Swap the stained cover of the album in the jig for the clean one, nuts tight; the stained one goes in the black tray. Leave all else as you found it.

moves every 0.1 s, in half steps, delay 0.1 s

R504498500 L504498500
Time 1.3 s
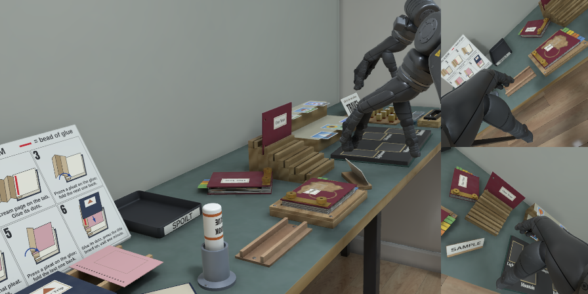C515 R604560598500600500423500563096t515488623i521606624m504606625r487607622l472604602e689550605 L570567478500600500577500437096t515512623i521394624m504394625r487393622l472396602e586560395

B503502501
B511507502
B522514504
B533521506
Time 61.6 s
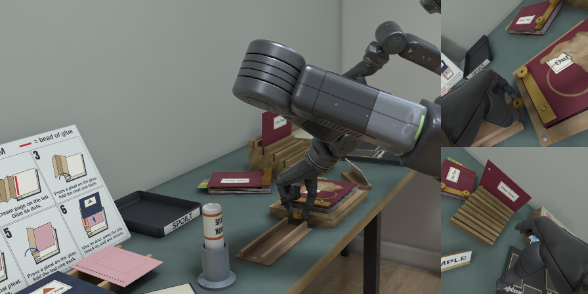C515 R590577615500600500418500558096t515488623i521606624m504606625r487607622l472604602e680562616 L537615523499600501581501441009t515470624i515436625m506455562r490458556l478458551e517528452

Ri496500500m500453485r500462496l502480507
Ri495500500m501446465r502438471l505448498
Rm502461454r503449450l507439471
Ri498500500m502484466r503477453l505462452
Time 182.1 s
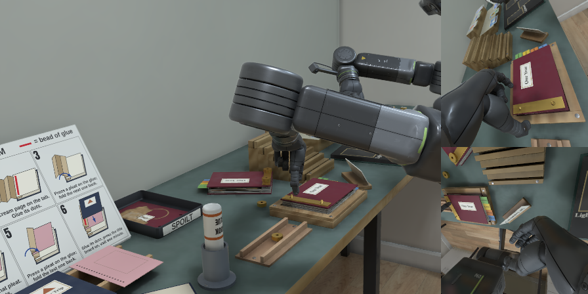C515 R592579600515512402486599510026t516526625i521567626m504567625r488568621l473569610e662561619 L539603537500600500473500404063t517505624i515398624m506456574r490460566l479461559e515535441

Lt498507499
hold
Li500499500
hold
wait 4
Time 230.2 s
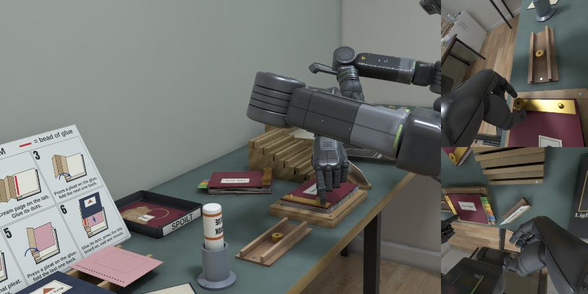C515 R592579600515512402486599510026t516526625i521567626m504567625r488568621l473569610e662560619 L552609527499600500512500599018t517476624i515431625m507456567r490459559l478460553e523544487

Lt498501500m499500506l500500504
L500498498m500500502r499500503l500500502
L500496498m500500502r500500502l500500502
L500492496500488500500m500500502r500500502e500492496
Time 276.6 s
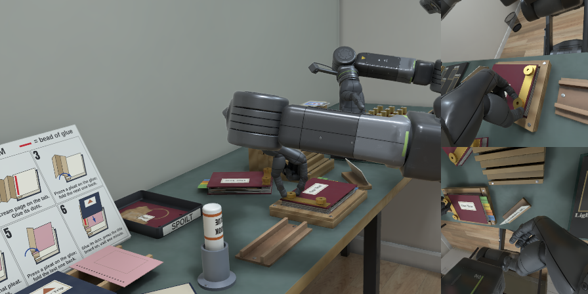C515 R592579600515512402486599510026t516526625i521567626m504567625r488568621l473569610e662559619 L536609539500600501400500504008t516470624i515438625m506456569r490460561l479460555e515549470

L502498496498590502500t499485495i503517494m500500497r500499497l500499498e528504576
L500498496498592502500t499487496i503514495m500500497r500499497l500499498
L500498498500590502500t499489497i502513496m500500497l500499498e531494562
L500498498500590502500t498488497m500499498r500499498
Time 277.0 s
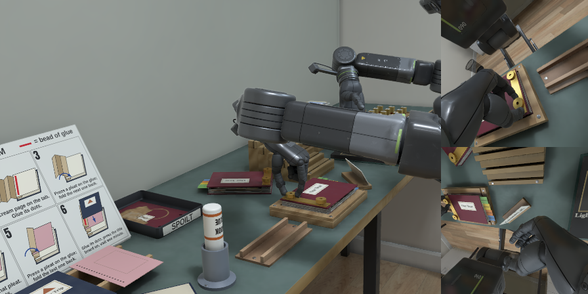C515 R592579600515512402486599510026t516526625i521567626m504567625r488568621l473569610e662560619 L536609539501600500425500566009t517470624i516437625m507456565r490459557l478459552e521549484

L500498496500570502500t499484495i503518494
L500498498500546502500i503519494m500499499r500498499
L500498498500532502500i502518494e511490515
L500498498500526502500t498485495i502517494
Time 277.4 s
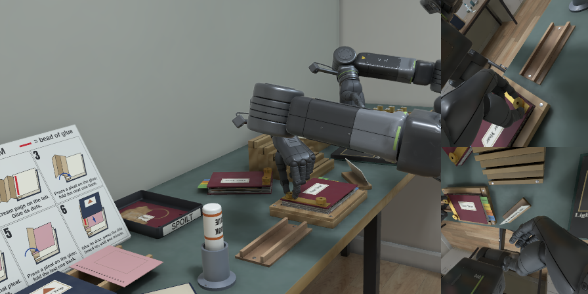C515 R592579600515512402486599510026t516526625i521567626m504567625r488568621l473569610e662560619 L536609539500600500459500591009t517470624i516437626m507455563r490458556l478459551e523549489

L500498496500526500500t498486496
L500498498500526500500t498487496i503516495
L500498498500524500500
L500498498500520500500
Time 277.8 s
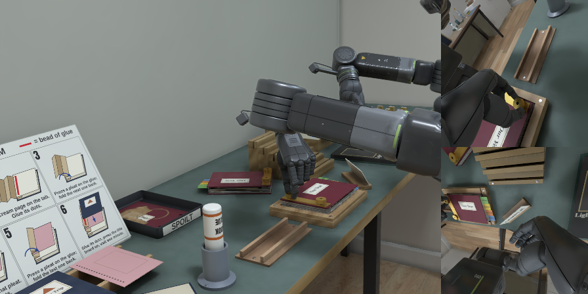C515 R592579600515512402486599510026t516526625i521567626m504567625r488568621l473569610e662560619 L536609539500600500478500598009t516470624i515437625m507455563r490457556l478459551e524548490

L500498498500518500500t498487496
L500498498500518502500t498488496i502515495
L500498498500518502500
L500498498502518500500e504490504
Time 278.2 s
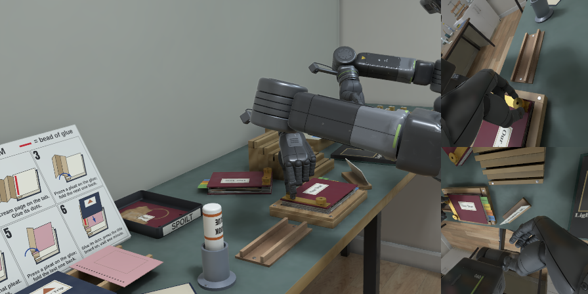C515 R592579600515512402486599510026t516526625i521567626m504567625r488568621l473569610e662560619 L536609539500600500494500600009t516470624i515437626m507455563r490457556l478459551e525547491

L500498498502520500500t498486496i503517494
L500498498500524500500t498484495i503519493
L502498498500518500500
L502498498500508500500t498483495i503520493
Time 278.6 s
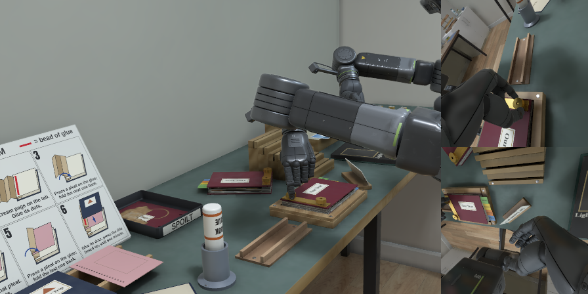C515 R592579600515512402486599510026t516526625i521567626m504567625r488568621l473569610e662560619 L536609539500600500510500600009t516470624i515437625m507455563r490457556l478459551e526546491

Li504520493
hold
Lt498485495i503518494
L500498498t499493498i500508497
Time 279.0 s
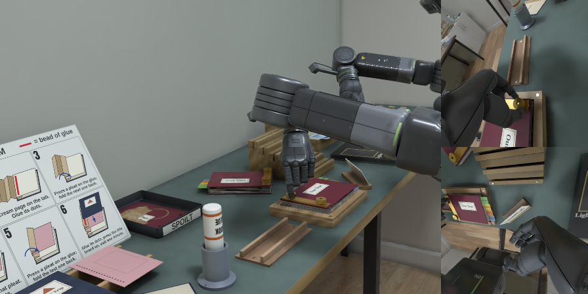C515 R592579600515512402486599510026t516526625i521567626m504567625r488568621l473569610e662560619 L536609539500600500511500599009t516470624i517437626m507455563r490457556l478459551e526546491

L500496498t501500500i499500500
Lt501501500i500499500
Lt500502500i500499500
Lt500502500i500499500
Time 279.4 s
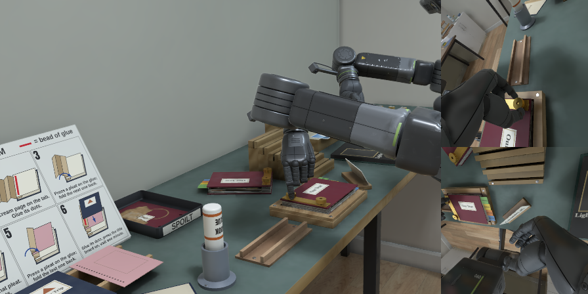C515 R592579600515512402486599510026t516526625i521567626m504567625r488568621l473569610e662560619 L536609539500600500511500599013t516472624i515434626m507455563r490457556l478459551e526546491

Lt500504500i500497500
Lt499504500i500494500m500501505r500500503l500501501
Li500495499m500501506r500501504l501502506
Lt499502500m500500506r500502507
Lm500500506r500501504l500500502
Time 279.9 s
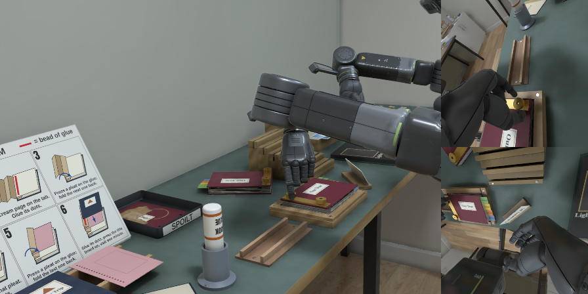C515 R592579600515512402486599510026t516526625i521567626m504567625r488568621l473569610e662560619 L536609539500600500511500599019t516476624i515429625m507456568r490458559l478460555e526545491

Lm500501505r499500503l500500502
Lm500500502r500500502
L500482496m500500502r500500502
L502460496500498500500r500500502l500500502e506472496
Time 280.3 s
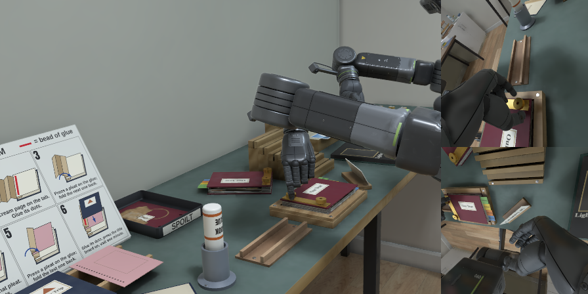C515 R592579600515512402486599510026t516526625i521567626m504567625r488568621l473569610e662560619 L536609539500600500511500599020t515477624i515428625m507456573r490459564l478461558e526545491

L505444484502482500500r500501501e503458488
L508438467502458500500r500501501l501500501e496454470
L509442455500444500500e487466459
L510450451500440500500e482474451
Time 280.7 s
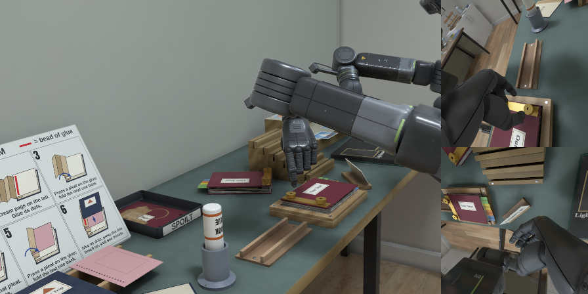C515 R592578600515512402486599510026t516526625i521567626m504567625r488568621l473569610e662559619 L537597534500600501490499600020t515477624i515428625m507457574r490460566l479461559e525536484

L510458449500438498500e478480443
Re498506500 L510456451500436498500e481478435
L510460451500436498500e483480433
L510458451500438500500e487478429
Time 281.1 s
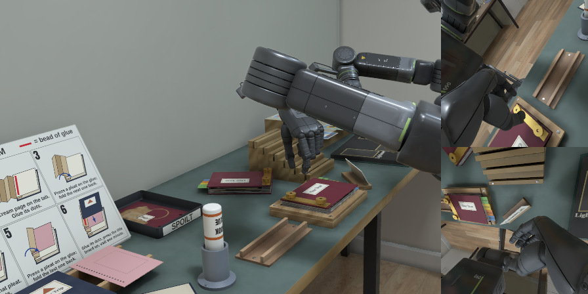C515 R592579600515512402486598510026t516526625i521567626m504567625r488568621l473569610e662560619 L539589525500600501452499588020t515477624i515428625m507457574r490460566l479461559e521532474

L509464457500448500500e491480434
L508472467500460498500
L505484482500478498500
L502494494500492500500
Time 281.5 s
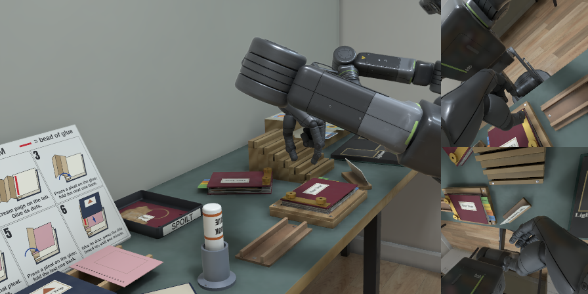C515 R592578600515512402486598510026t516526625i521567626m504567625r488568621l473569610e662560619 L541581516500600501420500561020t515477624i515428625m507457574r490460566l479461559e519528459

hold
hold
hold
hold
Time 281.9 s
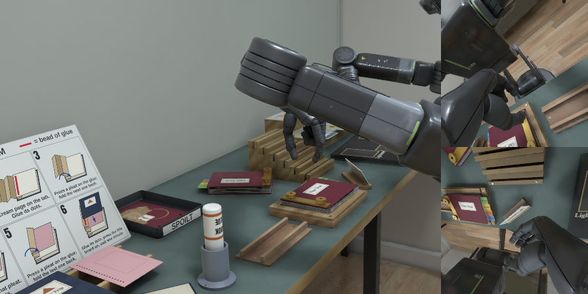C515 R592579600515512402486599510026t516526625i521567626m504567625r488568621l473569610e662560619 L541581517500600500419500559020t515477624i515428625m507457574r490460566l479461559e519527459

hold
hold
hold
hold
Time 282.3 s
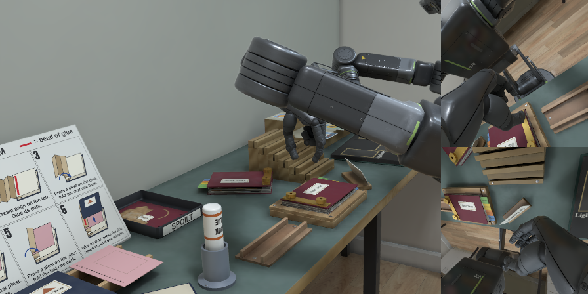C515 R592579600515512402486599510026t516526625i521567626m504567625r488568621l473569610e662560619 L541581516500600500420500559020t515477624i515428625m507457574r490460566l479461559e519527458

hold
hold
hold
hold
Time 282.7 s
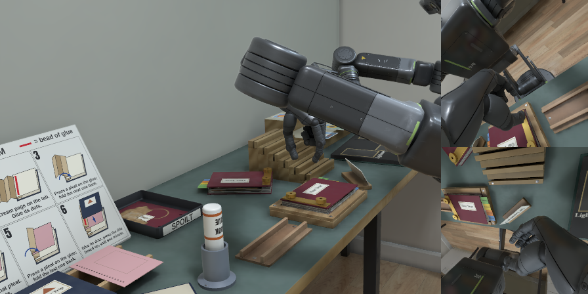C515 R592579600515512402486599510026t516526625i521567626m504567625r488568621l473569610e662560619 L541581516500600500420500559020t515477624i515428625m507457574r490460566l479461559e519527459

done
